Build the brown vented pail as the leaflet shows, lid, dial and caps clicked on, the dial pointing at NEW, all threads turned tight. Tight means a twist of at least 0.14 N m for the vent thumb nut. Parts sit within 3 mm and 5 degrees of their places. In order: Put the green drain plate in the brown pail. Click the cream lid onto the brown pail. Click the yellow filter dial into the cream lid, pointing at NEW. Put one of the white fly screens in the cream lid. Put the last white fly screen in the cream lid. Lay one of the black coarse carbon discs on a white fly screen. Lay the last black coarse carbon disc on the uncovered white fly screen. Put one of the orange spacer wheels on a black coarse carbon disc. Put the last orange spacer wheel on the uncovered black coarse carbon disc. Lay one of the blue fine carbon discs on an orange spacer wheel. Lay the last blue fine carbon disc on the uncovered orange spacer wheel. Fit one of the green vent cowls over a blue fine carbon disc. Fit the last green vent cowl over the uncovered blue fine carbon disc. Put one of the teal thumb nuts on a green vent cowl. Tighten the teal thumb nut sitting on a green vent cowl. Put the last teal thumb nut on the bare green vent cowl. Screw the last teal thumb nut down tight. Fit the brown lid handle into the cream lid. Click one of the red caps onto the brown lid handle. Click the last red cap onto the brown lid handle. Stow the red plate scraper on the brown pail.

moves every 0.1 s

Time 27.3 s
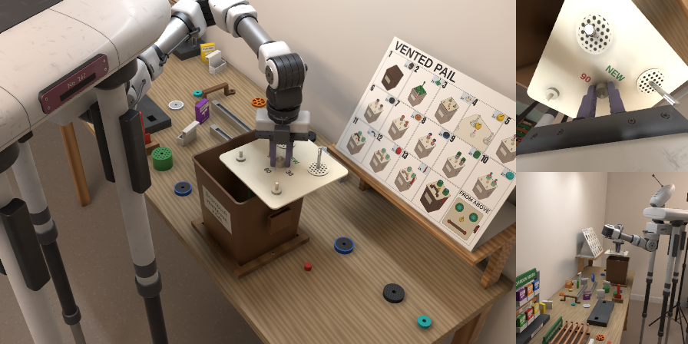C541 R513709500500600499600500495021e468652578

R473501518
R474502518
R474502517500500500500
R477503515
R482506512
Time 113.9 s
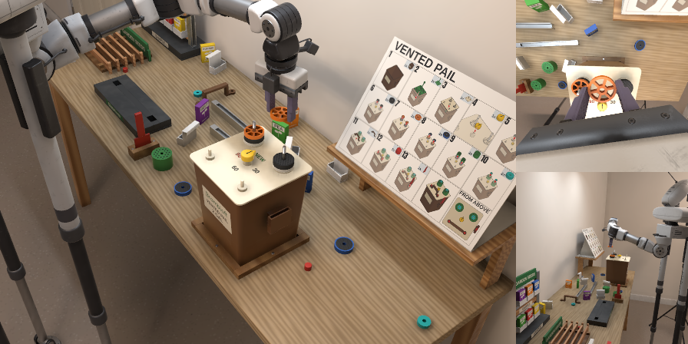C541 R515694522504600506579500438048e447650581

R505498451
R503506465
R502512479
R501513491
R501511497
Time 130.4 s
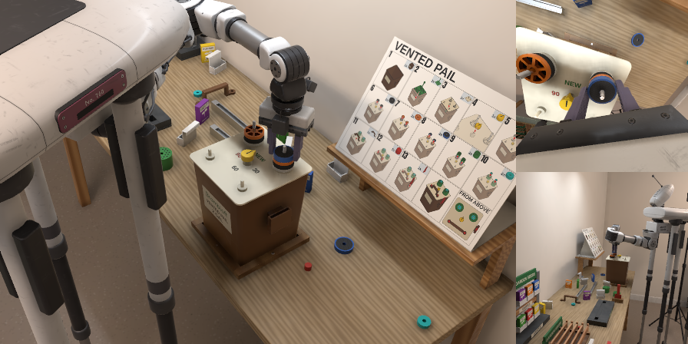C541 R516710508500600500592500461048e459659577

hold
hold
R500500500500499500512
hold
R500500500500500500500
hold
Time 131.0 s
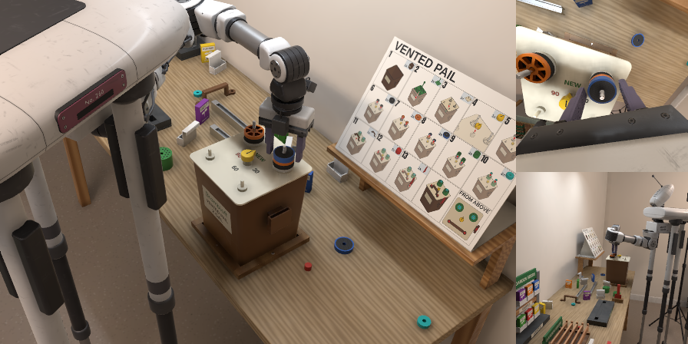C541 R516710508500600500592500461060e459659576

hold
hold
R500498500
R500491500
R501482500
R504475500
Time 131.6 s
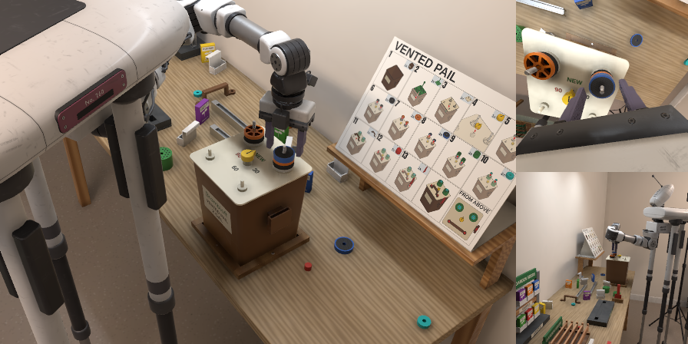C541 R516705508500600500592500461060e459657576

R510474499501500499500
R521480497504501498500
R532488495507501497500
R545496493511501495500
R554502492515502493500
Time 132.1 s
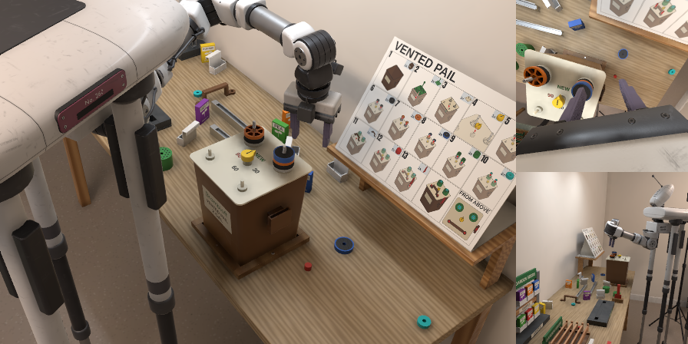C541 R533698506505599513592500460060e471648569

R554511492516503492500
R549522493515502492500
R540536495512502493500
R531548496509502495500
R520556498506501496500e522527489
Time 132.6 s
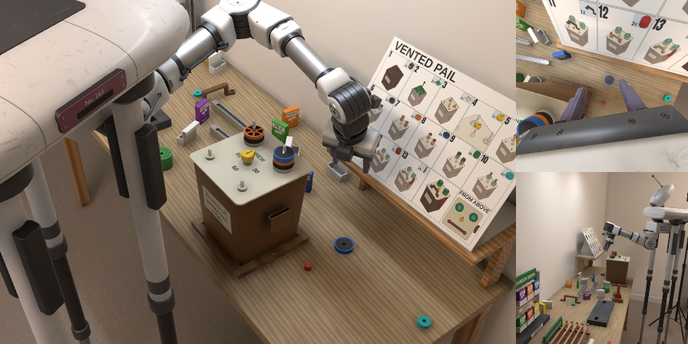C541 R555715503516592535590501456060e491648554

R511559498
R505560499501500499500
R502557500
R499547500
R499534500
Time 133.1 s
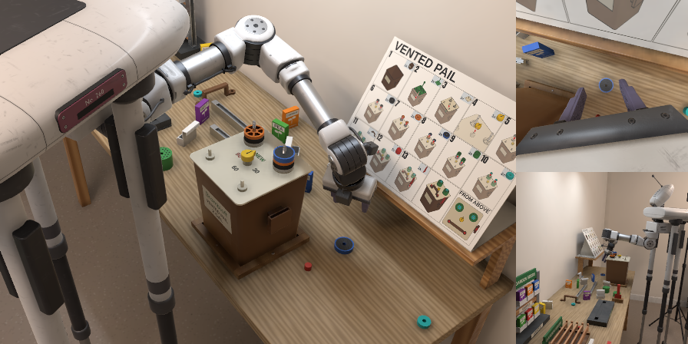C541 R557743503517591536590500456060e498663552

R500521500
R500512500
R500507500
R500504500
hold
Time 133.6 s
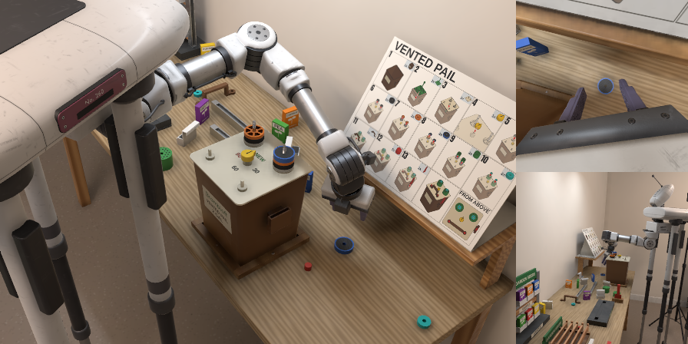C541 R557749503518592536590500456060e499667551

hold
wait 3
Re501493498
Re504476491
Re505464486
R500500500e505461482
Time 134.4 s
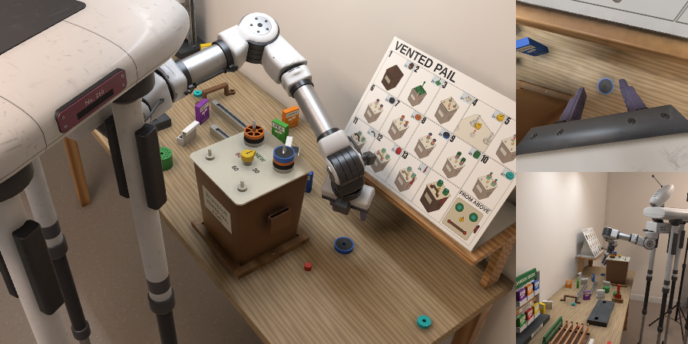C541 R557749503518591536590500456060e500658548

R499500500500500500500e505463479
Re504465478
Re504467475
Re503468473
Re502474476
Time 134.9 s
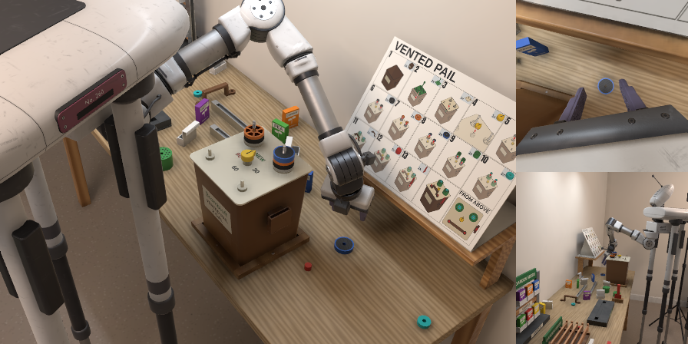C541 R557749503518591537590500456060e502639535

hold
hold
hold
hold
R500511500e504512503
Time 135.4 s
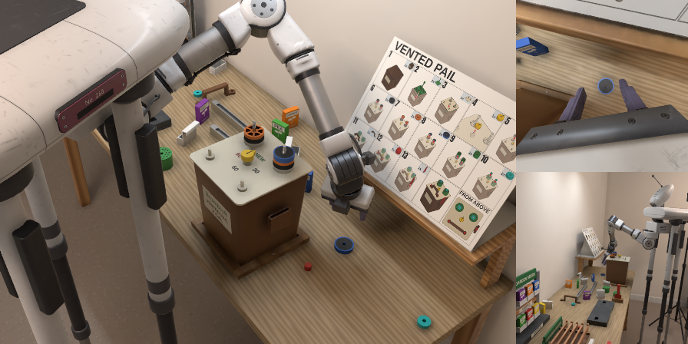C541 R557749503518591536590500456060e502636532

R501524500e507528510
R501536501500501500500e509546516
R501543501e507555519
R500544501e507548510
R500540500e508536499
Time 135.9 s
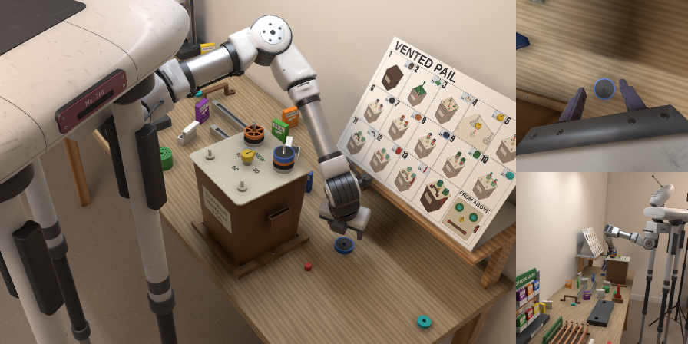C541 R557768503518591536590500456060e506658539

R500530499e506522496
R499520500e503515498
R500510500
R500503500
hold
hold
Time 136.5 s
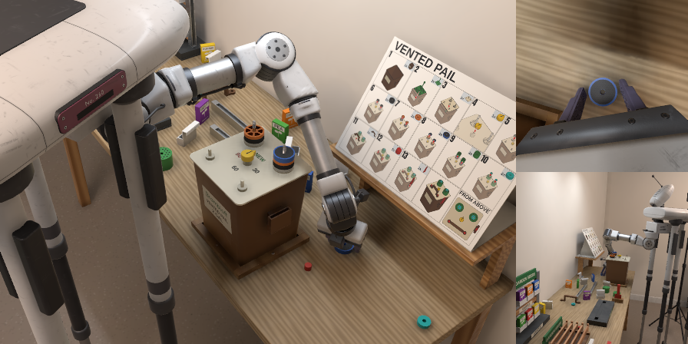C541 R557777503518591536590500456060e508665538

R500500500500500500485
hold
hold
hold
hold
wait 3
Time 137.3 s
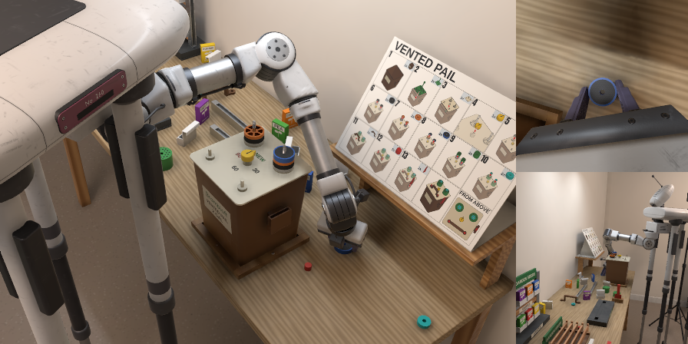C541 R557777503518591536590500456048e508665538

R500490500
R500479500
R500465500
R500455500
R500447500500498500500e486474513
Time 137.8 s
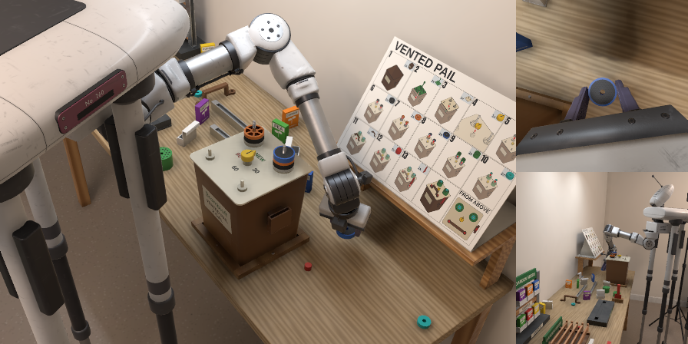C541 R557760503518591536590500456048e505656540

R500442500500496500500e485477513
R500441501501493500500e486479511
R499440501501490500500e487483510
R499440501500488500500e489492510
R498441502500485500500e491490506
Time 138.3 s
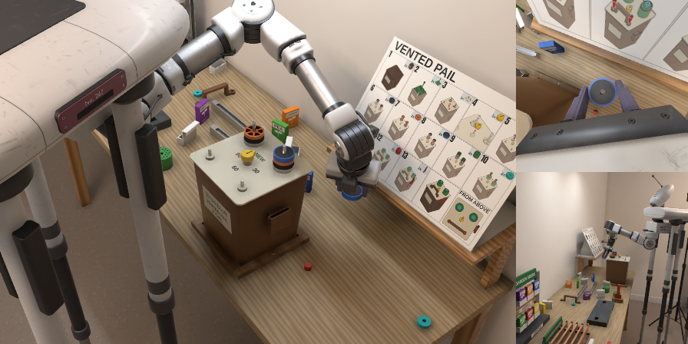C541 R557728503512591539596499471048e497646546

R492442504500483501500e491487504
R486443507500482501500e489489507
R477447512500481500500e483486511
R468454517501481500500
R459464522501481500500
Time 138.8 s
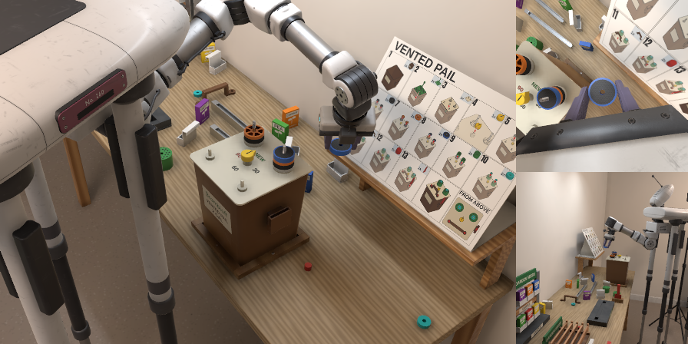C541 R545700509499591541600499504048e489637551

R452475525500480501500
R448485527500480501500
R446491528500482501500
R445493528500483501500
R446494528500484500500
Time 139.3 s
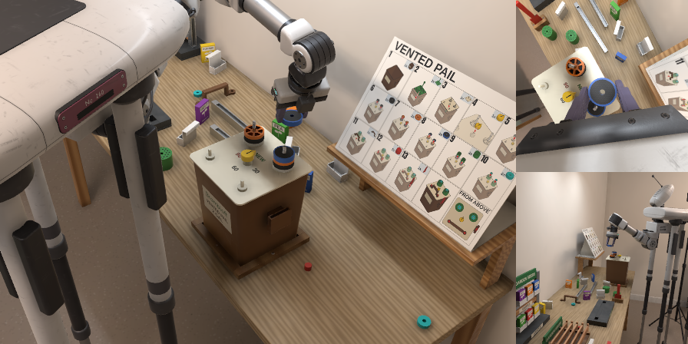C541 R516693523485591538593499537048e465629563

R450496526500487500500
R456499522500489501500
R468506516500492501500
R480512511500496501500
R491513505500498501500
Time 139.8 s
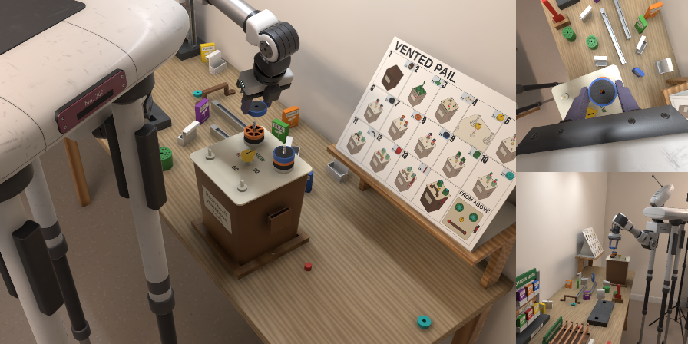C541 R498695532480591536587500549048e444629570

R497511501
R500508500
R500504500
R500502500
hold
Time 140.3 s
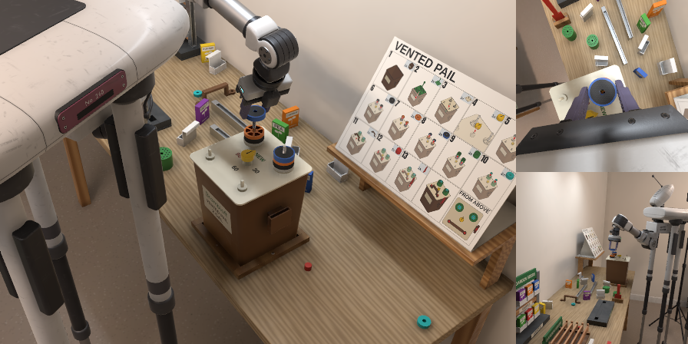C541 R498698532479591536587500550048e445630570

hold
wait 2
R499504500
R498509501
R499511501
R500510500
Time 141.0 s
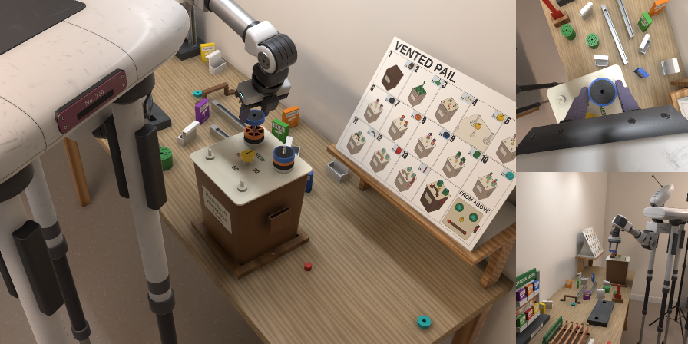C541 R498702532479591536587500550048e445631571

R500511499
R500513500
R500514500
R500513500
R500509500
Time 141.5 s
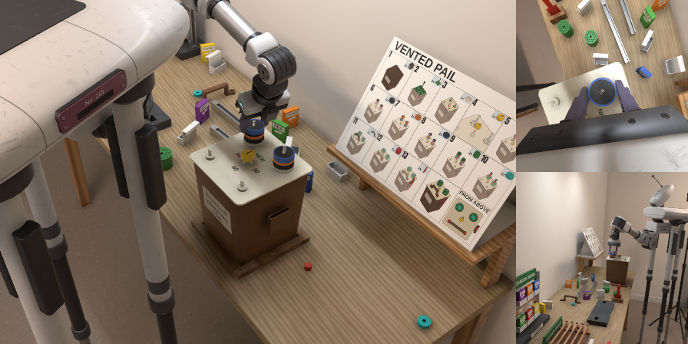C541 R498709532479591536587500550048e447634572

R500505500
R500502500
hold
hold
R500500500500500500512
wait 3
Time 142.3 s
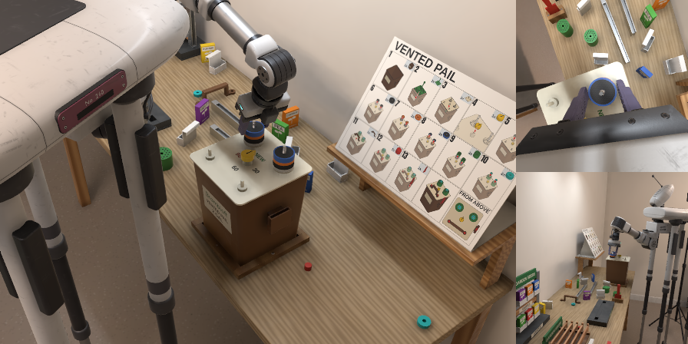C541 R498709532479591536587500550059e448635572

hold
hold
R500494500
R500485500
R499477502
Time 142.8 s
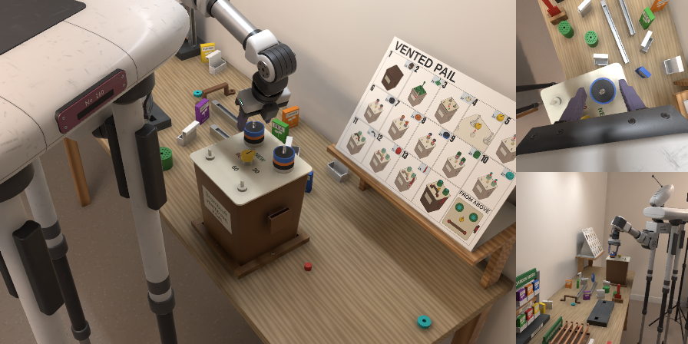C541 R498705532479591536587500550060e447633572

R497474506499500499500
R493477515498499499500
R488486525498499499500
R482498534497498498500
R475510542495497497500
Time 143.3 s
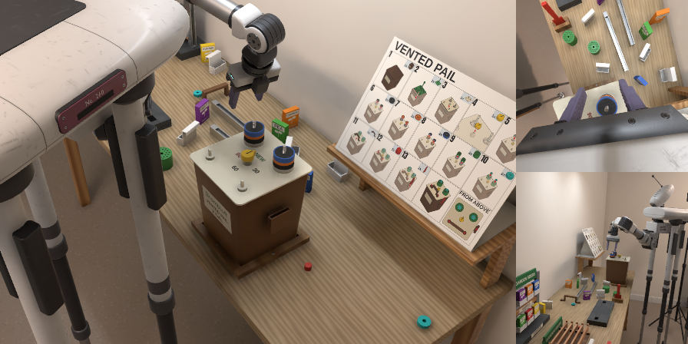C541 R491698544482593531586500552060e430634573

R470522543494497497503
R468532540494497496500
R468538536494496496505
R466540532494496496500
R464540528493496495507
